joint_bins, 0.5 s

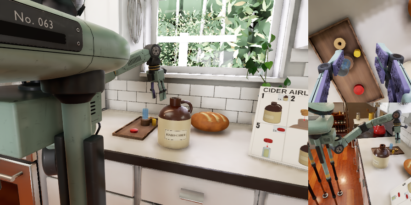R joints -33 112 73 65 78 101 -12, 844 -52 173, 20 -11 -98, -43 -90 1, 56. Torso joints 603. Base. Camera -143 -344 338, 93 30 -19, 31 -95 3

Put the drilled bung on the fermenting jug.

115 109 146 139 145 106 100 119 128 128 128 128
